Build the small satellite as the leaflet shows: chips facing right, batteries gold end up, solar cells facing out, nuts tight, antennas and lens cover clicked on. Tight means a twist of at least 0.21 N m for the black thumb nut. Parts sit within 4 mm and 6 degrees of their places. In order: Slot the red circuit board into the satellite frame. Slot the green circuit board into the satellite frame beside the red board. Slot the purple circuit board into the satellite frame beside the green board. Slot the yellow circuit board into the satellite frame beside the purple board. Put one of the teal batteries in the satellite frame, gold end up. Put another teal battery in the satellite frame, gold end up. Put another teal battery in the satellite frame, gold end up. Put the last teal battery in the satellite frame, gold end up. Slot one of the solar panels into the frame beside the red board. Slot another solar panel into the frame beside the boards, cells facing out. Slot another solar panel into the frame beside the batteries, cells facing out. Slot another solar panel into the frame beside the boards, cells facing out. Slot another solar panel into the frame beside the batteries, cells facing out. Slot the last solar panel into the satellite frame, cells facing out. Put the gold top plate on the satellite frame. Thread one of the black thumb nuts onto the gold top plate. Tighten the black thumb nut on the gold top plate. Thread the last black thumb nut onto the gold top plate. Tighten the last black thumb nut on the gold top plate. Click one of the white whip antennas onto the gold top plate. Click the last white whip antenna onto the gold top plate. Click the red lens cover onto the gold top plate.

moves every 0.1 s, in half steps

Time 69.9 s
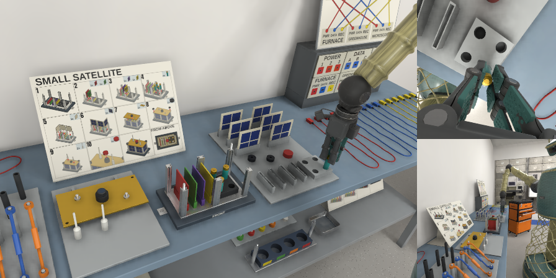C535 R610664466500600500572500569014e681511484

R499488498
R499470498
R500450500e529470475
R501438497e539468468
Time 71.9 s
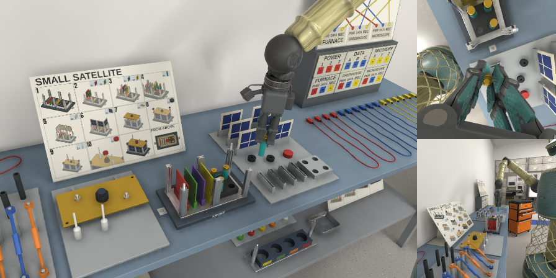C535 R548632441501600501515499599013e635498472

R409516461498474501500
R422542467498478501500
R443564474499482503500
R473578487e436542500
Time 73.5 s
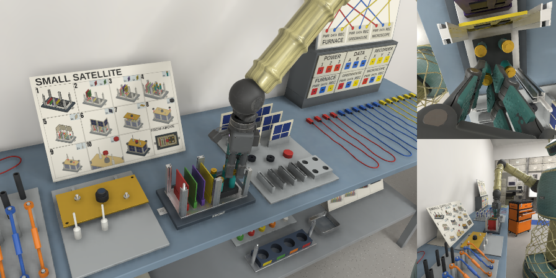C535 R529658434501600501497499600013e604513469

R500522500e488514503
R500520500500500500500e492514505
hold
hold
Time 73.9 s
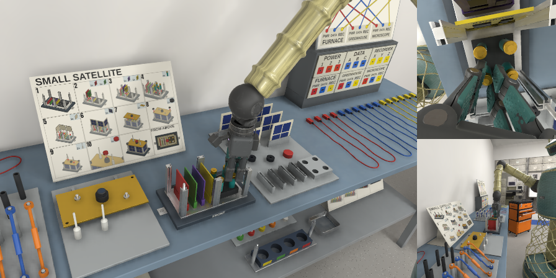C535 R529661434500600501497499600013e602515470

R500504500500500500510
R500504500500500500505
hold
hold
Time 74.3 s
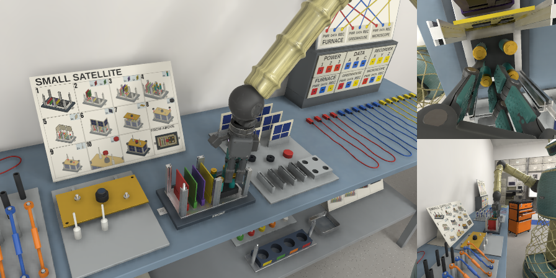C535 R529662434500600501497499600019e602515470

R502494499
R500474500
R500450500
R500432500e539470501
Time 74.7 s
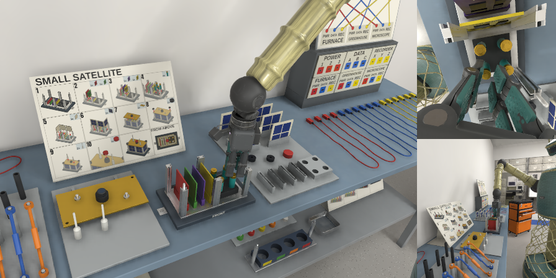C535 R529654434500600501497499600019e605512469

R504426507500498500500e548474508
R511434533499492498500e563482521
R520448561499484498500e575496536
R528470582500480500500e578512545
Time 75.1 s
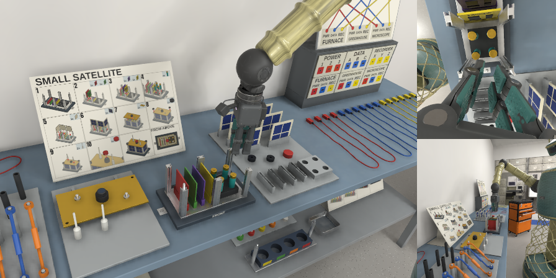C535 R533641443500600501489499599019e619508474

R530490592500478500505e573524548
R531498594500476500500e571530545
R531500594500476500500e568530540
R533500593502476499500e563532536
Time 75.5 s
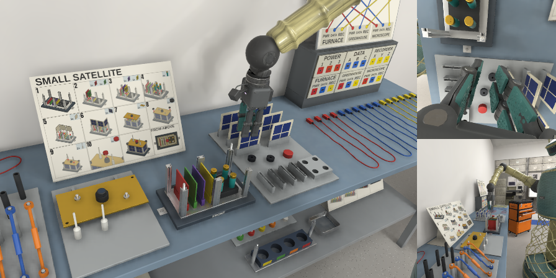C535 R540641464500600500471500596024e635514484

R530502592502476499500e559532534
R529510586500478500500e553534531
R527516580500480500500e544532524
R521524560502486499500e526528519
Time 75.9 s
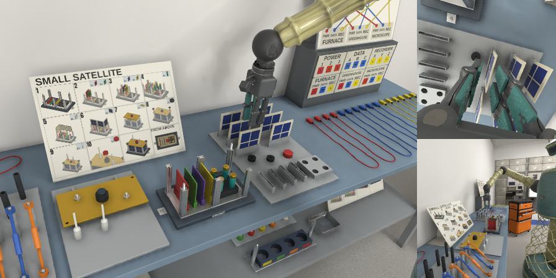C535 R546643481500600499457500590024e648522491

R512528537502492499500
R504520514
R499506503
hold
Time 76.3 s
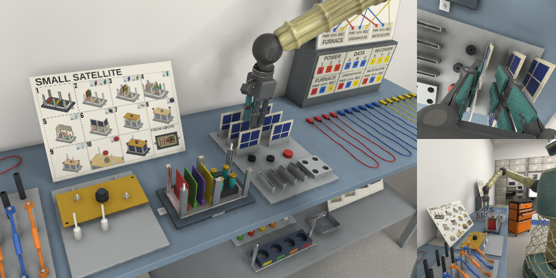C535 R547647486500600500454500589024e649525493

hold
R499520498500498500500
R498540497
R500546496
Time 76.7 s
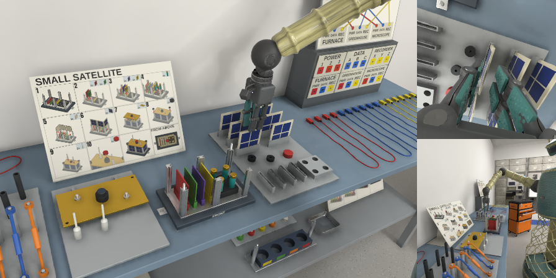C535 R547652486501600500453500588024e647526493

R500536496
R500520496501500502500e495512503
hold
hold
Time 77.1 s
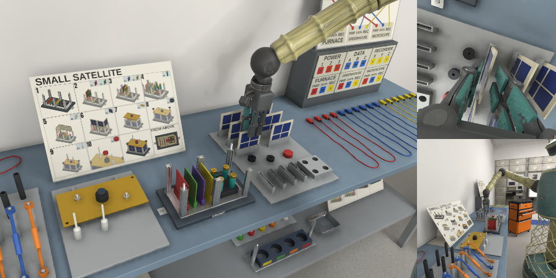C535 R547656485500600500453500588024e645529494

R500498500500500500476
hold
hold
hold
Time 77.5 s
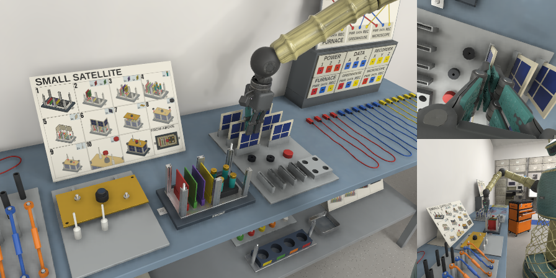C535 R547656485500600500453500588002e645529494

R499496498
R499478498
R499458498
R501442497
